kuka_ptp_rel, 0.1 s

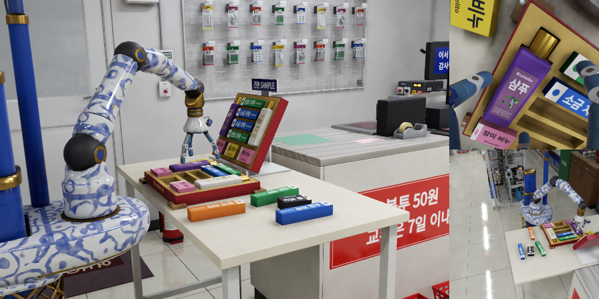R joints -38 35 -10 83 7 63 117, 502 275 85, -2 0 -100, -1 -100 0, 127, tips 0 -53 147, 70 40 147, -70 40 147. Torso joints 438. Base. Camera -122 -1211 436, 44 88 -20, 89 -45 -3

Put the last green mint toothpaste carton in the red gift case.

GRIP(123.2)
SET_index({index_x -1.1, index_y -1.1, index_z -0.2})
SET_middle({middle_x 1.3, middle_y -1.1, middle_z -0.1})
